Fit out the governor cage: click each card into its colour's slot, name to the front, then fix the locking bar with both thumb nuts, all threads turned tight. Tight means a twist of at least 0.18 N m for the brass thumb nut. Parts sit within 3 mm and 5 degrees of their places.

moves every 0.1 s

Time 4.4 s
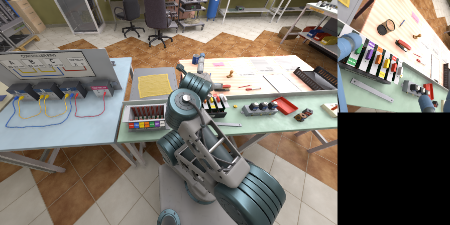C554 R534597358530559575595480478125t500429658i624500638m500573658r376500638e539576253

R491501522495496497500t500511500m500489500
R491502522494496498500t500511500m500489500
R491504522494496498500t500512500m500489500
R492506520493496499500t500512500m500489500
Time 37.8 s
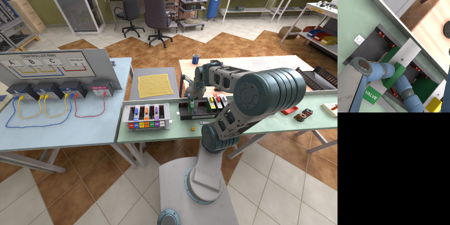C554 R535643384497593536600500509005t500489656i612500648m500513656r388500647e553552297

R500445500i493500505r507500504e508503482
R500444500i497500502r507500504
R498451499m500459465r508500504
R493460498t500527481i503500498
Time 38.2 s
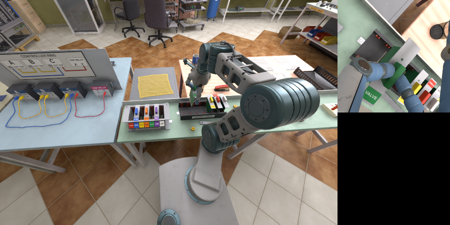C554 R535620384497593536600500509005t500489656i607500652m500513656r396500652e555553291

R484471496r505500503
R476481492
R464491488r503500502
R454498485
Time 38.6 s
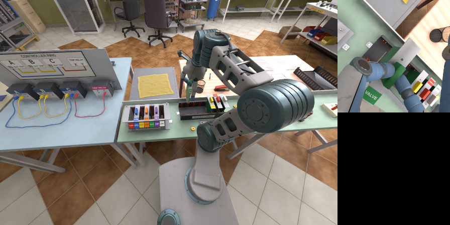C554 R525611381497593536600500509005t500489656i609500650m500513656r401500655e553554291

R448501483500501499500
R446500482
R446500482
R446500482
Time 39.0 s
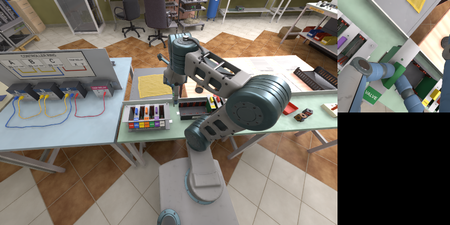C554 R503611373498593536600499508005t500489656i609500650m500513656r403500656e546554294

R445500482e474496516
R446500482
R452500484
R458500486500500500500
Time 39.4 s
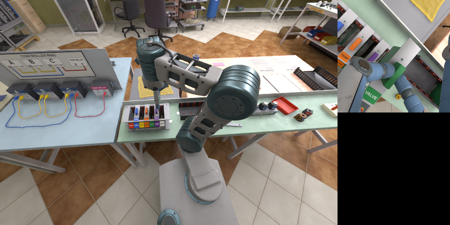C554 R480612365498593536600499508005t500489656i609500650m500513656r403500656e534553299

R469505490
R481511494
R492516497500500500500
R498518498
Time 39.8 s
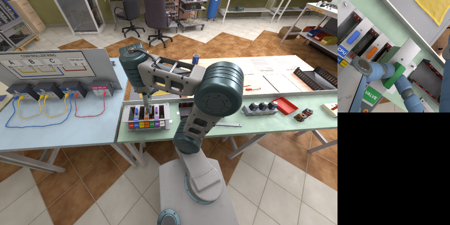C554 R471616361499593536600498508005t500489656i609500650m500513656r403500656e528552301

R500512499
hold
hold
hold
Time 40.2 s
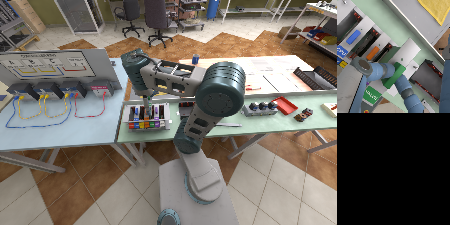C554 R471619361499593536600498508005t500489656i609500650m500513656r403500656e529552300

hold
hold
R501499501
hold
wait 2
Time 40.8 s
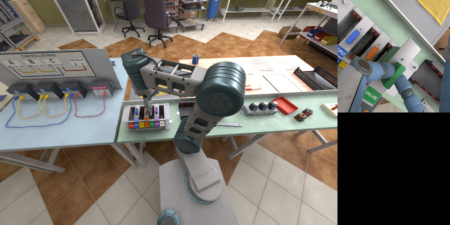C554 R471619361499593536600498508005t500489656i609500650m500513656r403500656e529552301

R500509500500500499500
R500519499500499499500m500459464
R500526499499499499500
R500530499
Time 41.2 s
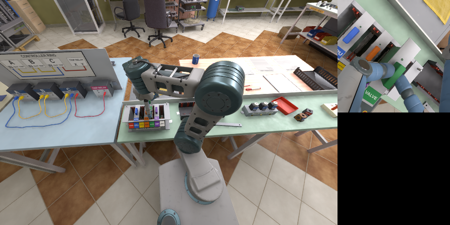C554 R471627361500594535600497509005t500489656i609500650m500513656r403500656e528552301

R500537500
R500542500
R501538500
R501530500
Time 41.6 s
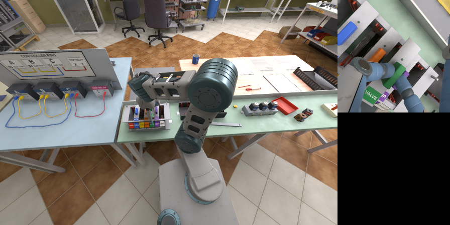C554 R471644361500594535600497508005t500489656i609500650m500513656r403500656e525552303

R501522500
R500516499t500520487m500466475
Rt500507496m500487493
R500499500t500499500m500501500
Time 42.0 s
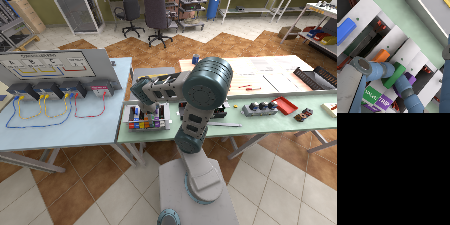C554 R471649361500594535600497508007t500488656i609500650m500513656r403500656e522552305

R500492500t500498500m500503500
R500486500
R500488499
hold
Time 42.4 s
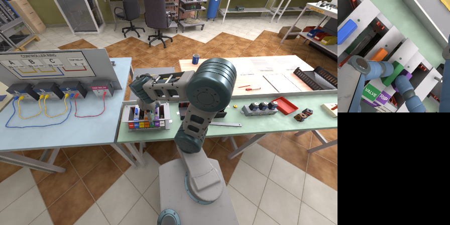C554 R471645361500594535600497509011t500486656i609500650m500516657r403500656e524552304

Rt500499500i501500499r498500499
Rt500498500i508500494r486500492
Rt500502501i515500488m500497501r473500482
R500498500t500502501
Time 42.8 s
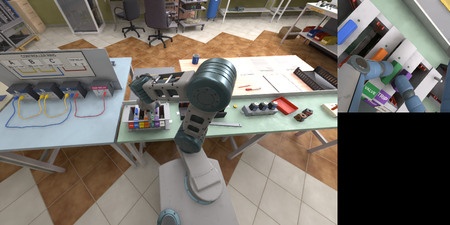C554 R471645361500594535600497509010t500486657i618500643m500515657r385500646e524552304

R500497501t500503501m500497501
R500499500t500504500m500496500
R501503500t500505500m500495500
R500506500t500505500m500495500
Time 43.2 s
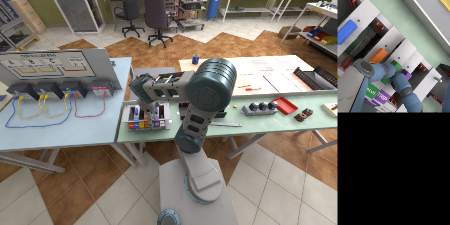C554 R471645361500594535600497509001t500491657i624500638m500511658r376500638e524552304

R500508500t500504500m500495500
R500511500t500505497m500491495
R501514500t500517489i497500502m500473482r503500503
R501515500t500527480i494500505m500460466r506500506
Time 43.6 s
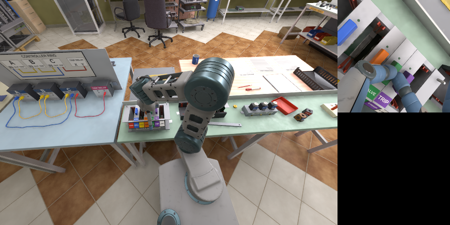C554 R470648362499593536600498508000t500494656i622500640m500508657r377500639e522552304

R501514500t500529478i493500506m500457462r507500506
R501513499i493500505m500459463r508500506
Ri493500505r507500506
Ri493500505r507500505
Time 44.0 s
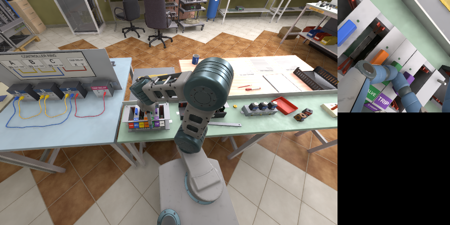C554 R470648362499593537600498508000t500494656i614500646m500507656r386500647e522552305

Ri493500505r507500505
Ri493500505r506500504
R501515500i493500504r506500504
R501516500i493500504
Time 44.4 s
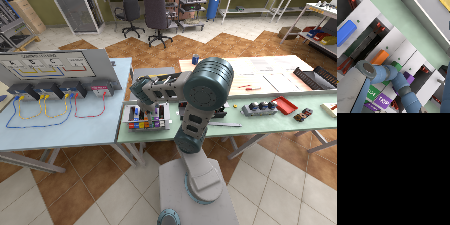C554 R470648362499593537600498508000t500494656i606500652m500507656r393500652e522552305

R501517500i493500504r503500502
Ri493500504
hold
hold
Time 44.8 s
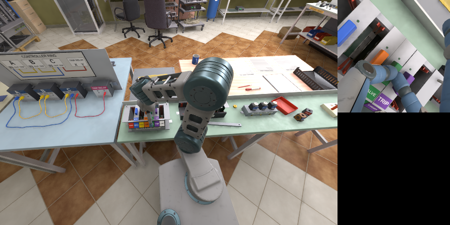C554 R470648362499593537600498508000t500494656i599500656m500507656r395500653e522552305

R501509499r499500499
R501501499t500528479m500460464
R502490499t500519486i507500496m500470476r494500496
R503480500t500500497i515500491m500493493r488500492
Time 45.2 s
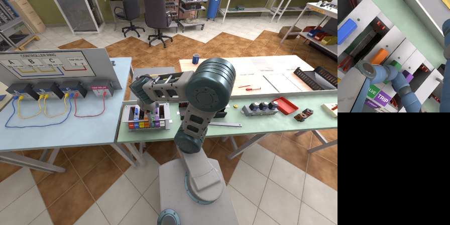C554 R471645361500594535600497509000t500495655i601500654m500507656r392500651e524552303

R509474502t500487502i521500486m500511501r487500491e518499497
R516477504t500486503i518500487m500514502r489500492
R528485508t500489503i513500490r493500494
R538493510500500500500i508500494r494500495
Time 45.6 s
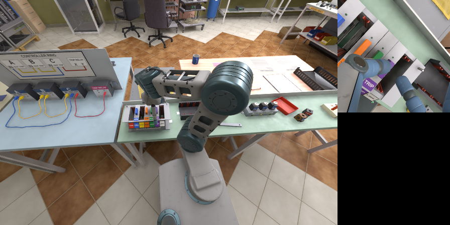C554 R480637363500594535600497509019t500481658i622500640m500519657r380500642e533552302

R550498513r496500496
R560500515500500501500r497500497
R564501515
R566501516
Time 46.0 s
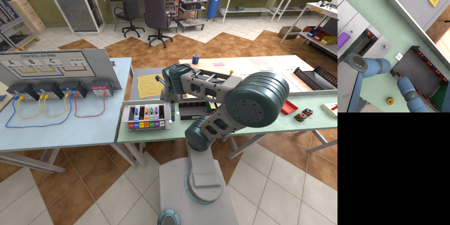C554 R505637370498594535600498509022t500480658i624500638m500521658r376500638e547554295

R566501516
R567501516
R567501516e515497492
R566501517500500501500
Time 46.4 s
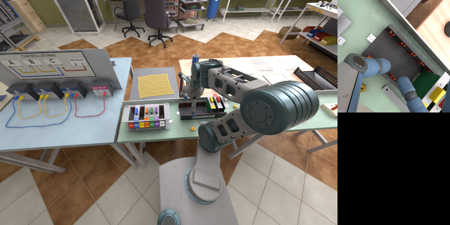C554 R534637378498594535600498509022t500480658i624500638m500521658r376500638e555554290

R566501517
R565501516
R559500514
R552501512
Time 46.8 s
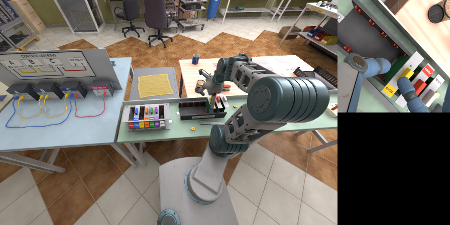C554 R560637385497594535600500509022t500480658i624500638m500521658r376500638e559552293

R539506509501501500500
R527511507
R515515504
R506517502
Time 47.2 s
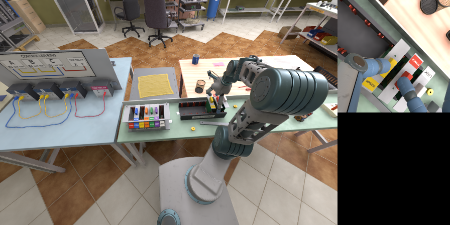C554 R570642388497593535600500509022t500480658i624500638m500521658r376500638e562552299

R502512500500500500500
hold
hold
hold
R499500500
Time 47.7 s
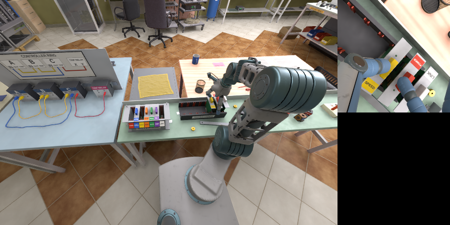C554 R571644388497593536600500509022t500480658i624500638m500521658r376500638e563552300

hold
R499500500
R499501500
hold
hold
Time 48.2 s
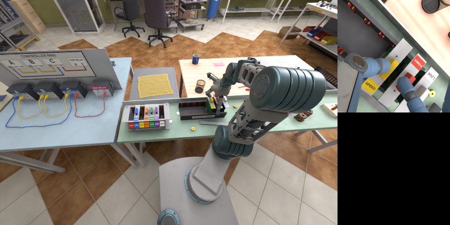C554 R570645388497593536600500509022t500480658i624500638m500521658r376500638e563552300

hold
R500508499
R500516500t500506500m500495500
R500519500
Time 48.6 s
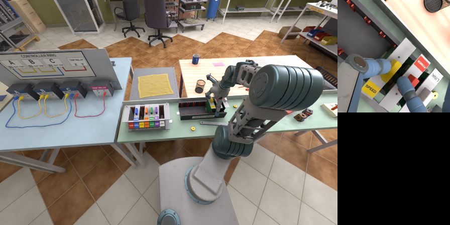C554 R570649388497593535600500509017t500483658i624500638m500519658r376500638e563552302

R500517500t500506500m500495500
R500510499t500506500m500494500
Rt500506500m500494500
Rt500506497m500491496
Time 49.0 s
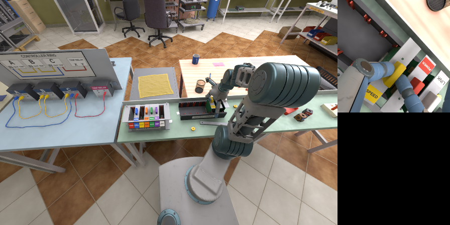C554 R570652387497593536600500509008t500488659i624500638m500515659r376500638e563552305

Rt500517488i497500503m500474482r503500503
Rt500527480i493500506m500460467r506500505
Rt500529477i493500506m500458462r507500506
Ri493500506m500458464r507500506
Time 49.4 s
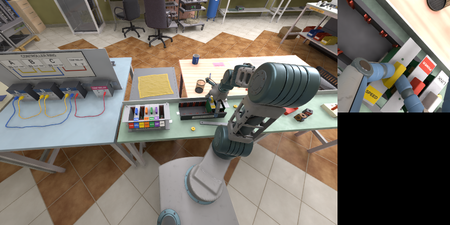C554 R570653387497593535600500509005t500489656i618500643m500513657r382500643e563552305

Rt500529479i493500505r507500505
Ri493500505r507500505
R500499500i493500505r507500505
Ri493500505r507500505
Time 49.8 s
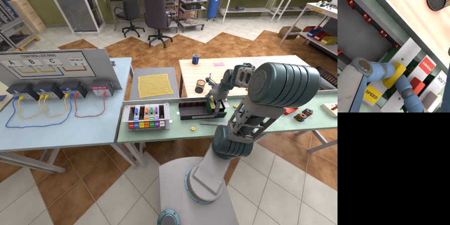C554 R570653387497593535600500509005t500489656i610500649m500513657r390500649e563552305

Ri493500505r507500505
Ri495500503r504500503
Ri499500500r501500500
R500494500i502500499r497500498
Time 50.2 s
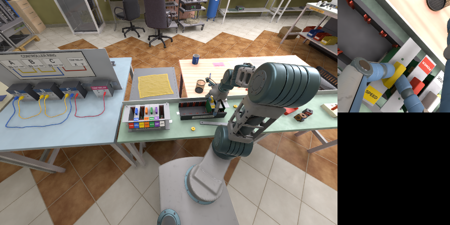C554 R570652387497593535600500509005t500489656i605500652m500513657r394500652e563552305

R500483500t500528480i499500500m500458464
R500469500
R500455500i499500501r498500499e500500479
R500447500i497500502
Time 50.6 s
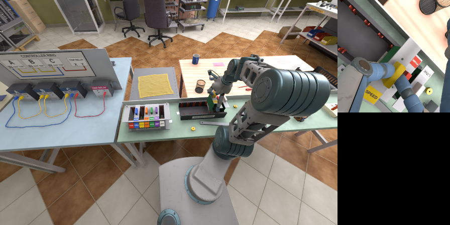C554 R570637387497593536600500509005t500489656i605500653m500513657r391500651e563552298

R501444500
R498447500i501500499
R495454500
R490465498i501500499
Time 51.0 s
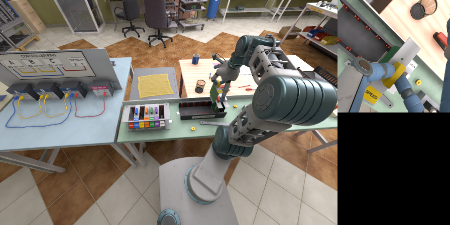C554 R569616387497593536600500509005t500489656i605500653m500513657r391500650e561552293

R481477496i498500501
R469487494
R457494491i496500502m500458463
R449499489
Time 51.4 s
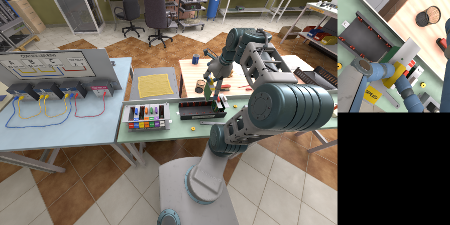C554 R554611384497593536600500509005t500489656i602500654m500513657r391500650e558553289

R445500488
R444500488500500499500i497500501e493505495
R444500488
R444500488
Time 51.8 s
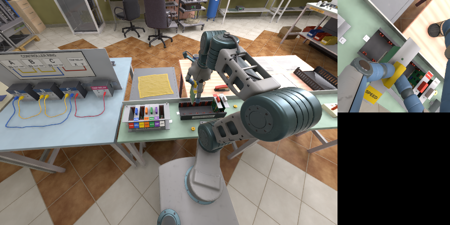C554 R530611378498593536600499509005t500489656i598500655m500513657r391500650e554555286

R444500488
R444500488
R444500487
R444500487
